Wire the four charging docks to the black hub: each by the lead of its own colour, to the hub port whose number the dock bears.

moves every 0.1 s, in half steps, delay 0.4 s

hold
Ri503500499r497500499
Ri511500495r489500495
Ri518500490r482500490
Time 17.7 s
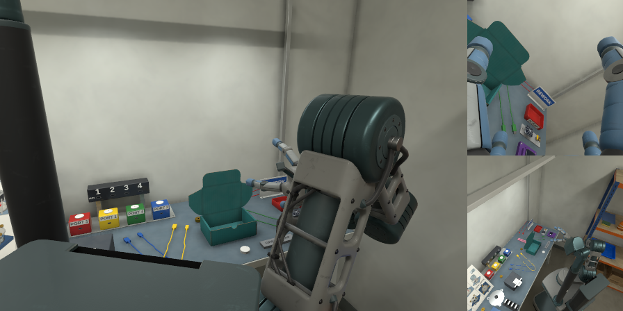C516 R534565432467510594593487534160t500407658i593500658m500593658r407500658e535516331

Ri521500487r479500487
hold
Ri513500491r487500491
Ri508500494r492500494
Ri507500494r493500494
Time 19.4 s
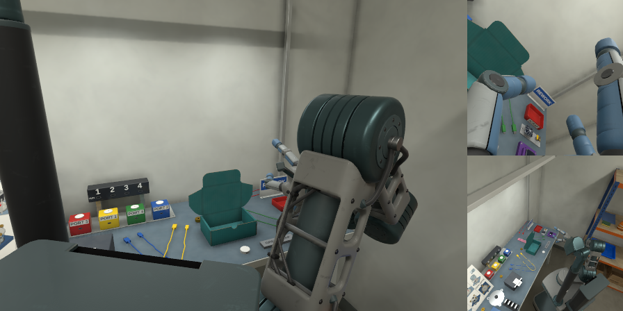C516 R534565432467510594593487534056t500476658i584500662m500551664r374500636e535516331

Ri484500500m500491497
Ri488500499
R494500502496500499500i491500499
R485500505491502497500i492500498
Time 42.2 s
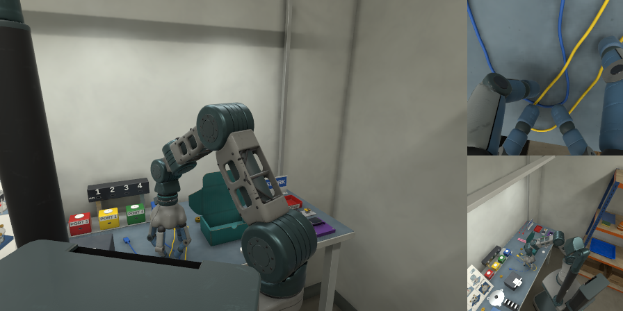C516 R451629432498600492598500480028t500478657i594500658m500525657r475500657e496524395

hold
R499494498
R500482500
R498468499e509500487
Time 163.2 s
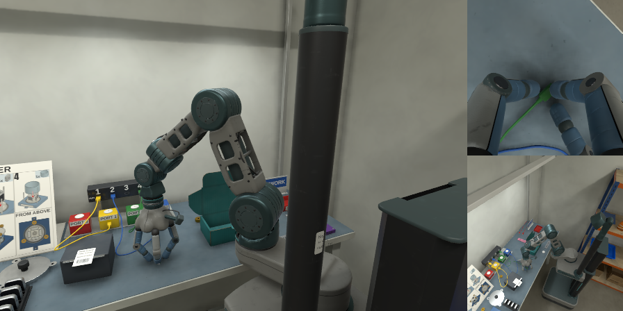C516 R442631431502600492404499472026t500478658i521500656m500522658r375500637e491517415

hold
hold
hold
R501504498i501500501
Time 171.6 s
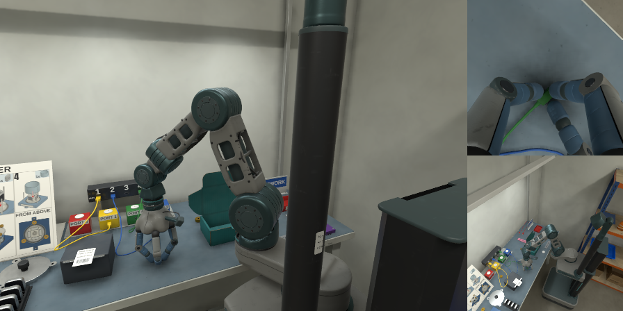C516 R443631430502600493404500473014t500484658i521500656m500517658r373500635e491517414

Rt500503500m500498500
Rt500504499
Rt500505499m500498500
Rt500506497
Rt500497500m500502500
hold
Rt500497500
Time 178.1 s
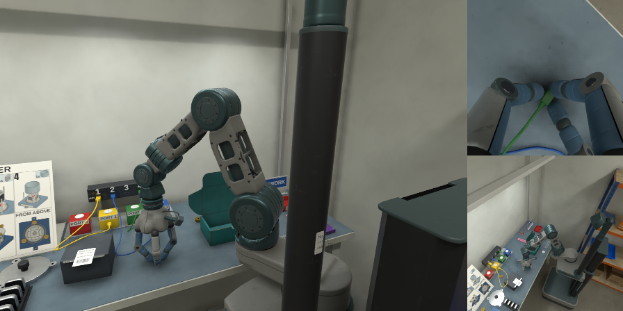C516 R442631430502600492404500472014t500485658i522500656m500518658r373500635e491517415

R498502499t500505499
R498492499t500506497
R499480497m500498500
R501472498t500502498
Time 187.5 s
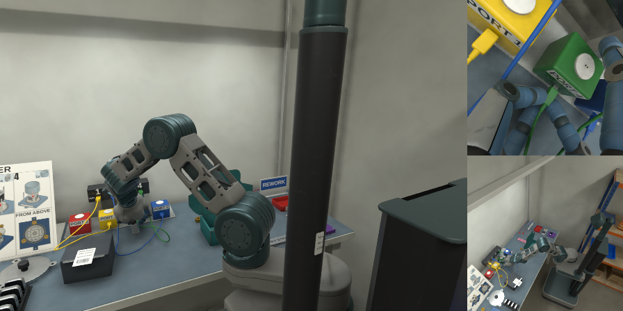C516 R411628476490580559594489531005t500490655i594500657m500514658r477500655e464532407

hold
hold
hold
hold
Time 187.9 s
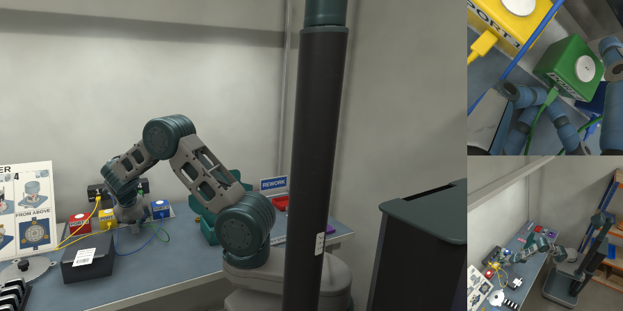C516 R411628477490581558594489531005t500490655i594500657m500514658r477500655e463533408

R497498514
R496498516
R496498516501500503500
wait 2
R495498517
hold
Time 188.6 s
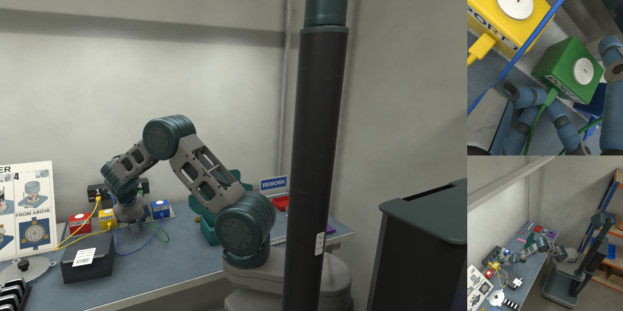C516 R410628478490581558594489531005t500490655i594500657m500514658r477500655e463533408

hold
R496498516
R497498514
R497496514
R497494514
R497494514499500508500
R499494514497500514500
R499496514497500514500
R497500514
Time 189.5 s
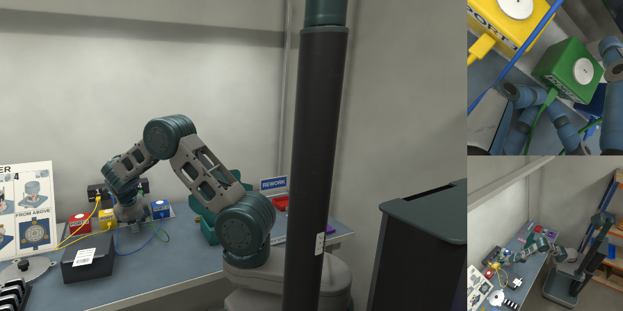C516 R410628478489581558594490532005t500490655i594500657m500514658r477500655e464533408

R495504513503502497500
R495506513509502488500
R493506512511500483500
R493504512509500482500
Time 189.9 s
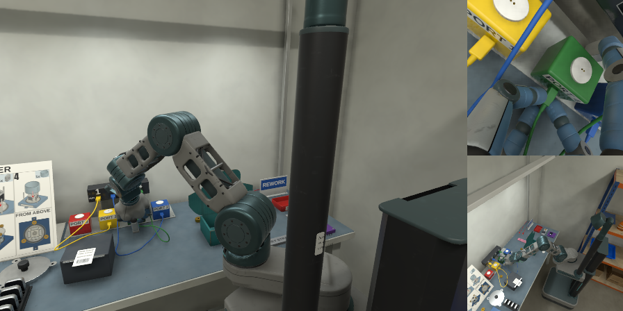C516 R410627478484581556595497532005t500490655i594500657m500514658r477500655e466531410

R495500513506500490500
R497496514
R497494514499500508500
R499492514495500518500
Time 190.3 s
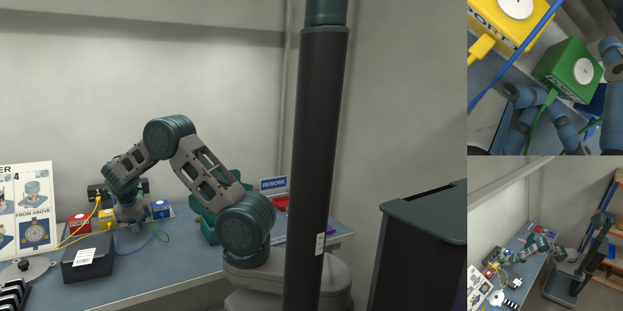C516 R410628478492580560594486531005t500490655i594500657m500514658r477500655e461535408

R498494516495500519500
R498494516495500518500
R496498516497502514500
R497500514
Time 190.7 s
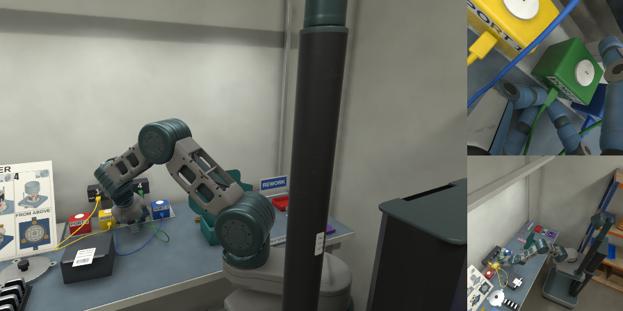C516 R410628478492580559594486531005t500490655i594500657m500514658r477500655e463533408

R495504513503500497500
R495506513507500488500
R493506512510500485500
R492504514510500485500
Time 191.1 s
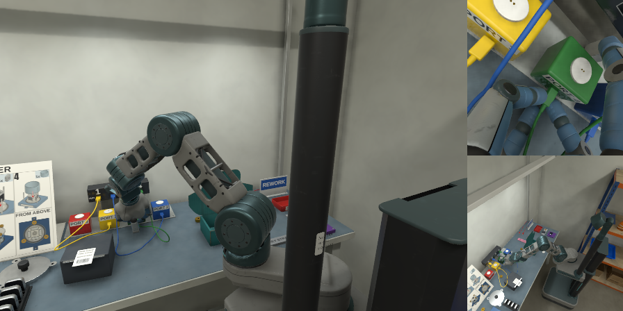C516 R410627478484581556595496532005t500490655i594500657m500514658r477500655e466531409

R494500515503500497500
R496496516498500512500
R498496516498500512500
hold
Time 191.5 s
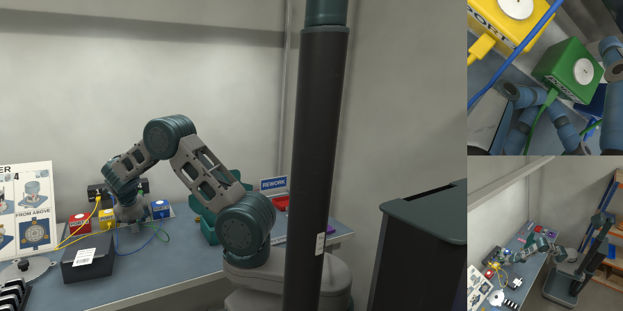C516 R410628478492580560594486532005t500490655i594500657m500514658r477500655e461535408

hold
hold
hold
R499498508
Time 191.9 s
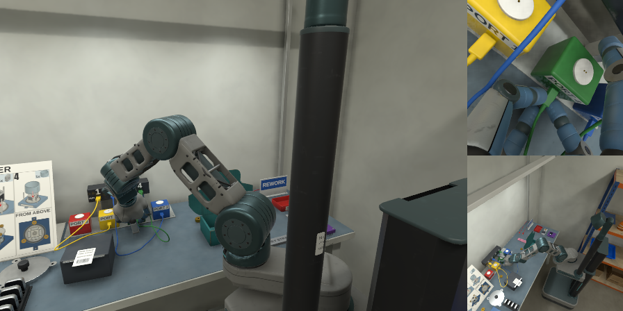C516 R410628478489580559594489532005t500490655i594500657m500514658r477500655e463533408

R501498503
R503498499
R504498495
hold
hold
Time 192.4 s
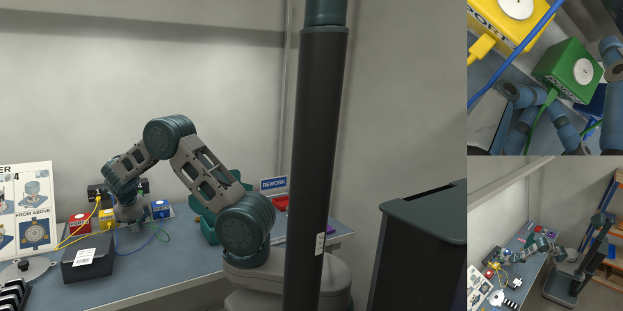C516 R410628478489580559594489532005t500490655i594500657m500514658r477500655e464533408

R504500495t500514490m500463472
Rt500485499m500506499
Rt500487497m500509500
Rt500487496m500509499
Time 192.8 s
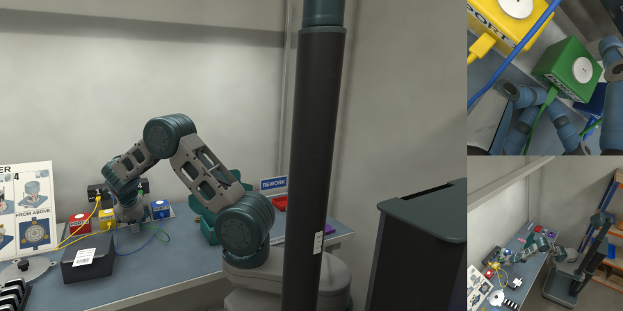C516 R410628478489580559594490532005t500490655i594500657m500514658r477500655e464532408

Rt500493500m500510500
Rt500500503m500508500
R501500503t500503505m500505501
hold
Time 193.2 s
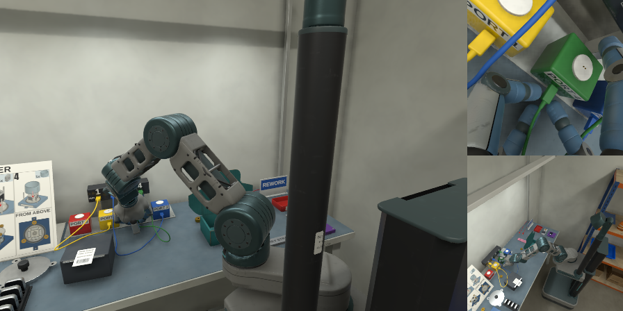C516 R411628477489580559594490531020t500479653i594500657m500518657r477500655e464532408

Rt500502502
hold
hold
hold
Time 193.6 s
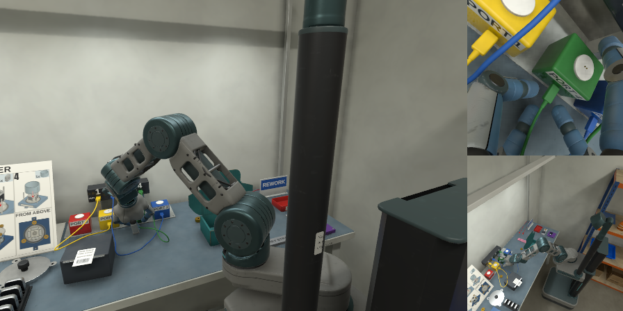C516 R411628477489580559594490531030t500477657i594500657m500526657r477500655e464532407

R506500485
R513498471
R515490461
R514482463
R512468464
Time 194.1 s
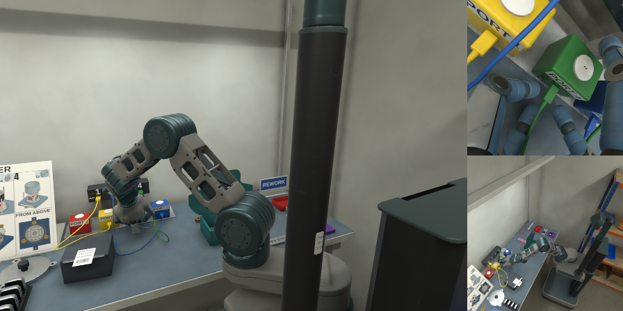C516 R411628476489580559594490531030t500478657i594500657m500527658r477500655e464532407

R511454466497498501500
R521438467494488504500
R532426472492480505500
R535424475491476507500
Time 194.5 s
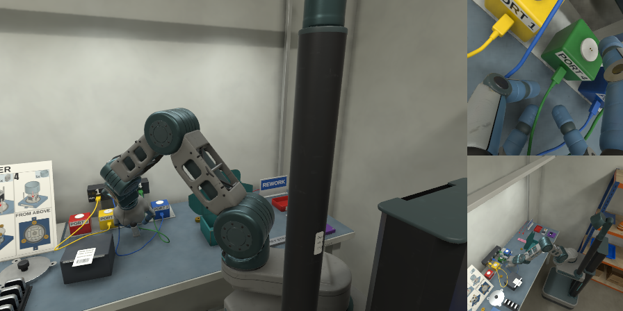C516 R414625469489580559594490532030t500478657i594500657m500527658r477500655e466528402

R533428476491476507500
R524446482492482505500
R517464489495488502500
R508482497
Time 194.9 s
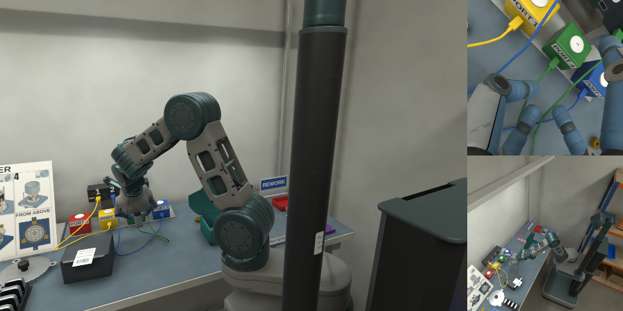C516 R420609461478582553590496544030t500478657i594500657m500527658r477500655e484517396

hold
hold
hold
Ri498500499m500496500r485500502
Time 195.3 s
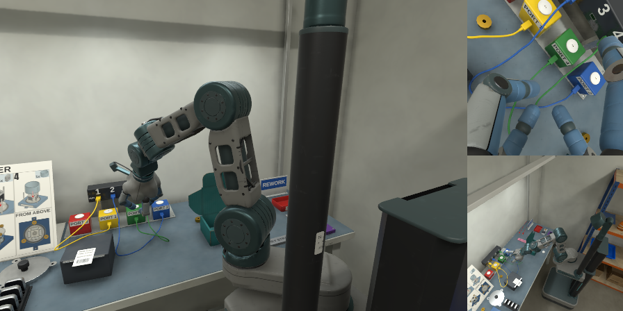C516 R423601458471583548585500552030t500478657i594500657m500527658r477500655e495513394

R500500500i480500506r478500506
Ri476500507m500496500r478500505
Ri476500506r477500503
Ri476500503r477500501
Ri476500502r476500500
